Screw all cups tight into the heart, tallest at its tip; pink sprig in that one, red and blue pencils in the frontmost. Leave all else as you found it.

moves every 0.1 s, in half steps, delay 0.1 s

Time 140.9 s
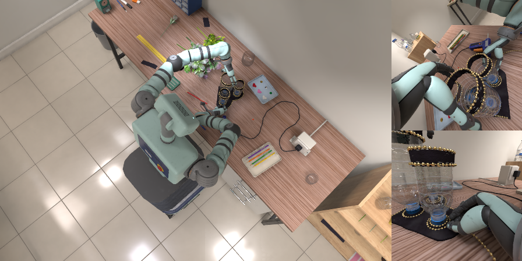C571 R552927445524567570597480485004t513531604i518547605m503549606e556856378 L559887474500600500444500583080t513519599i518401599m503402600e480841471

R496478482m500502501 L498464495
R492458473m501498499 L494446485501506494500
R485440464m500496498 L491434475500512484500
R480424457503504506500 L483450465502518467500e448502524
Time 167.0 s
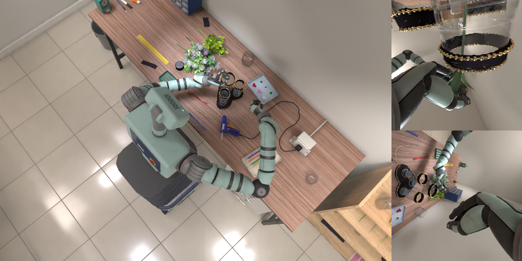C571 R590832406545558568417500555004t513531604i518547605m503547605e582839302 L553870469553420528448495585026t513482605i518443605m503443606e446890456

L491528495503500495500
L493522496
L495512497501500498500
Lt499495499i499503500m500503499
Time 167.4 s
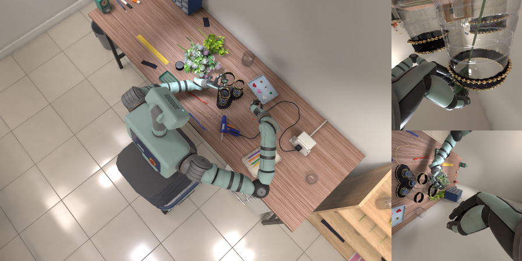C571 R590832406545558568417500555004t513531604i518547605m503547605e582839302 L551877468551418526449495586025t513481605i518444605m503443606e448891454

Lm500503499
Lm500504499
Li500502500
Rt500496501i500506502m500498498 Lt500496499i500502500
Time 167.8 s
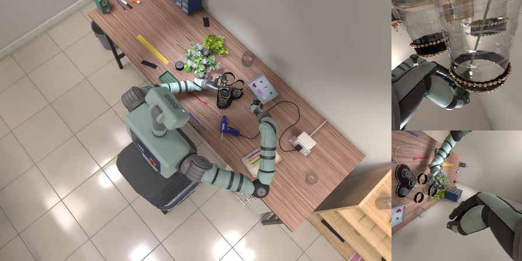C571 R590832406545558568417500555004t513531604i518547605m503547605e582839302 L551878468551418525449495586022t513480604i517445605m503444605e448891454

Rt499483503i498520503m501490488
Rt500469502i498533501m502486471
Rt500464498i497534497m502492464
Rt501473496i496523495m501499470
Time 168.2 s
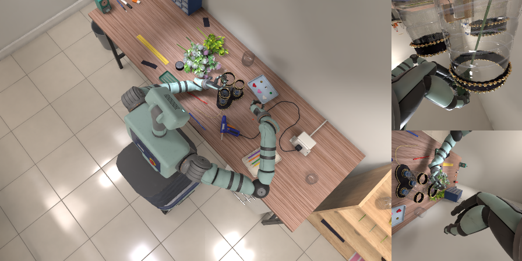C571 R590832406545558568417500555022t512517607i517566608m504537592e582839302 L551878468551418525449495586022t513480604i517445606m503445605e448891454

hold
hold
hold
hold
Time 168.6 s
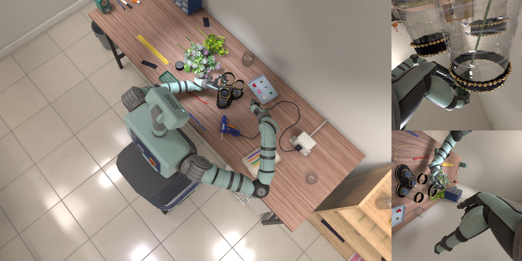C571 R590832406545558568417500555058t513490603i513585605m505536562e582839302 L551878468551418525449495586022t513480604i517445606m503445605e448891454

R488506505500506504500t500506501i500498500 Lt500497500m500502499
R479518513498512508500t500510499i500493497 Lt500499500i500501500m500501500
R467530523498518512500t500513494i500489491 Lt500501500i500499500m500499500
R458538531497524517500t500513488i500491489 Li500498500
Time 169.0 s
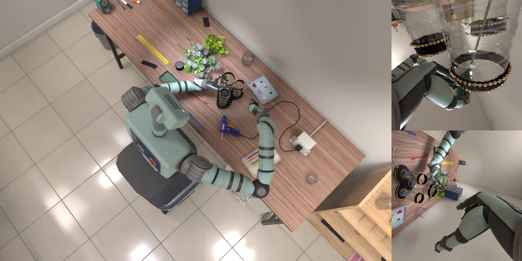C571 R588834408547559566419498559051t513495604i513581606m505536562e582839302 L551878468551418525449495586022t513480605i517446606m503445605e448891454

R451546535496528520500t500511488i500492488 Lt500502500i500497500m500498500
R448550535495530522500t500511492i500491493 Lt500502500i500497500m500497500
R447550537496532523500t500511496i500490496 L490494497t500505500i500494500m500494500
R447552537496532523500t501509499i501491499 L483490493t500510500i500488500m500489500
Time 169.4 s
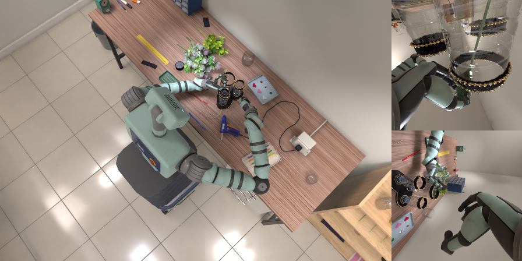C571 R578845415550569553434489575029t513510592i513568593m505536562e584841308 L551878468551418525449495586026t513482605i518443606m503442606e448891454

R447552537496532523500t501504499e498546565 L471484486t500510500i500488500m500488500
R449550538496532523500t500501500i501495500e492550573 L457478478t500507500
R449550538496532523500e488548576 L442462472t500503500
R447552537496532523500t500501500i500498500e482546574 L434448470499502502500
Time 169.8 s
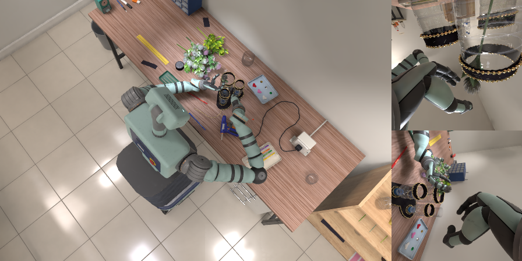C571 R567858423548579539457482589017t514518591i514559592m505536562e583850322 L545875465551418526449495586048t513491605i518431606m503430606e440893453

R447552537495532525500t500503500e475546573 L435454480491510513500
R449550538496532523500e469546572 L444468494482518524500
R450552536496532523500t500504498i501495498m500500499 L460490510473522533500
R450552536496530523500t500501500i500499500m500501500 L476508523467524539500
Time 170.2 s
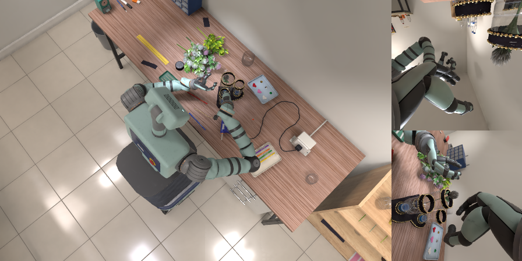C571 R556870431541588525483480597014t514520591i514557592m505536562e578860338 L532867461561426528455497589050t513492605i518430606m503429606e422891456

R452552537495530522500t500503499i500497499 L481514531463522541500e459442553
R453554536495532522500t500500501i499502501m500500501 L477512533459518541500e460438551
R451554535496532523500 L475510532457514540500
R451552535496532523500 L474508531455512539500
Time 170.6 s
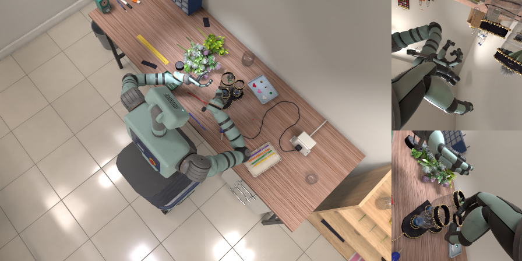C571 R545883439530595513510483598010t514523590i515555591m505537562e568870352 L528871468584457533469512594050t513492605i518430606m503429606e411879466

R451550535496532523500i500501500 L472504530455508537500
R454554534496532523500 L471500532453502536500
R456558530497530521500 L469496531449498534500
R459558528498526520500 L467492530449496531500
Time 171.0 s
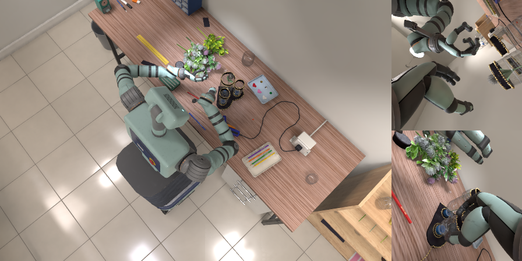C571 R534895447514599504537491593012t514522591i514556592m505536563e554878362 L522874476593496536467536587050t513492605i518430606m503429606e403866473

R469562524498522515500 L467484527447494526500
R476566519500518512500e471510511 L470480525450492520500
R484568509500510509500e485506503 L476482519460492514500
R492564502500504504500 L484486512474494511500
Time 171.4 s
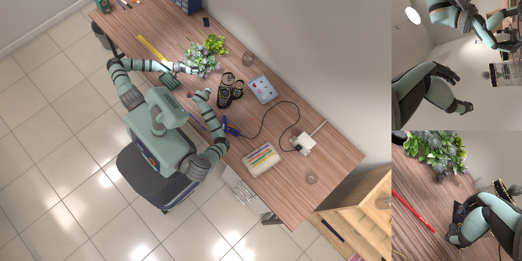C571 R526910453502600500553499585012t514522591i514557592m505536563e544882367 L515873483589529535455560566050t513492605i518430606m503429606e395854475

R498550499501502503500 L494490503486498504500
R501534498
R501516498 L499498497
R499502497
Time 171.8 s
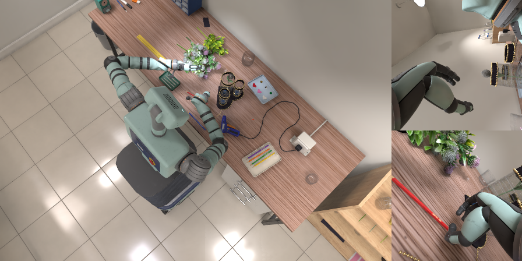C571 R525922454500600500555501583012t514522591i514557592m505536563e542883366 L513872484587538532450566557050t513492605i518430606m503429606e393850475

hold
hold
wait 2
L502496497
L503496495
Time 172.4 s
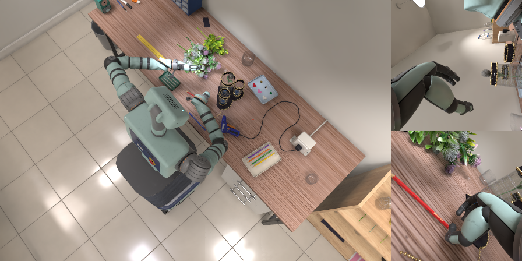C571 R525923454500600500555500584012t514522591i514557592m505536563e542883365 L513872484587537532451566557050t513492605i518430606m503429606e393850475

hold
hold
hold
R498506499
R498518499501500498500
